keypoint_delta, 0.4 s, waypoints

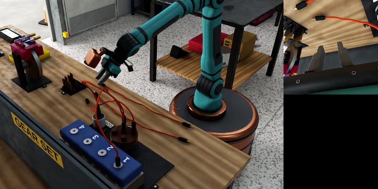R -203 765 1200, -64 77 -6, 32 19 -93, 30. Camera 929, 0 58 82, 100 1 0

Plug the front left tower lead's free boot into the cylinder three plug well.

R423509502573527567496506570
